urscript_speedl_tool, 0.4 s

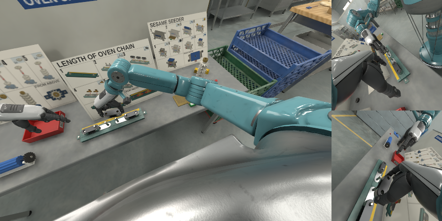R -246 438 261, 0 100 -1, -97 0 -24, 50, tips 16 4 125, 15 94 127, 7 45 63. L -442 397 179, 0 100 0, -90 0 -43, 59, tips 15 4 124, 15 -97 125, 6 -44 74. Base. Camera 540, 0 85 53, 100 0 0

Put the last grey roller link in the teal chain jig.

speedl(in_tool([0.005, 0.064, 0.048, 0.00, 0.01, -0.37]), a=5) # right
rq_move(162) # right
set_thumb([0.000, 0.000, 0.000]) # right
set_index([0.000, 0.000, 0.000]) # right
set_middle([0.000, 0.000, 0.000]) # right
speedl(in_tool([0.000, 0.000, 0.000, 0.00, 0.00, 0.00]), a=5) # left
rq_move(98) # left
set_thumb([0.000, 0.000, 0.000]) # left
set_index([0.000, 0.000, 0.000]) # left
set_middle([0.000, 0.000, 0.000]) # left
set_base([0.000, 0.000, 0.000])
